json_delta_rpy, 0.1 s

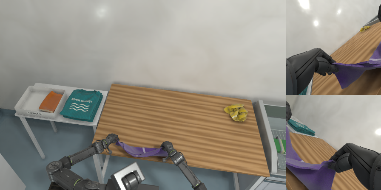R 549 -162 165, 37 35 -86, 83 29 48, 0, tips 12 30 105, 18 43 106, 3 40 106, -11 38 102, -23 40 92. L 554 169 165, 38 -33 -87, -83 30 -47, 0, tips 13 -35 106, 18 -46 107, 4 -45 107, -10 -38 102, -23 -40 92. Base. Camera -382 -96 1651, 69 7 -72, 13 -99 3

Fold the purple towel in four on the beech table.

{"right": {"position": {"x": 1.8, "y": -1.6, "z": 9.8}, "rotation": {"roll": 0.4, "pitch": 1.0, "yaw": 0.3}}, "left": {"position": {"x": 1.6, "y": 1.6, "z": 10.2}, "rotation": {"roll": -0.3, "pitch": 1.2, "yaw": -0.4}}}
